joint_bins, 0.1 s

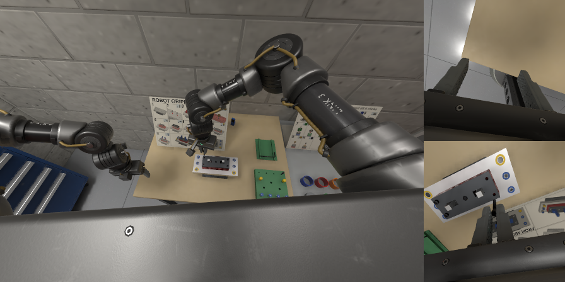R joints 90 -7 -119 95 -61 -3 -150, 427 16 184, 0 0 -100, 33 94 0, 8. L joints 82 49 -123 127 -60 -27 -17, 336 317 151, 0 0 -100, 0 -100 0, 76. Torso joints 914. Base. Camera 117 -3 794, 51 -3 -86, -6 -100 0

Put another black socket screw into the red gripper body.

127 127 127 126 129 128 127 1 128 128 128 128 128 128 128 176 128 128 128 128
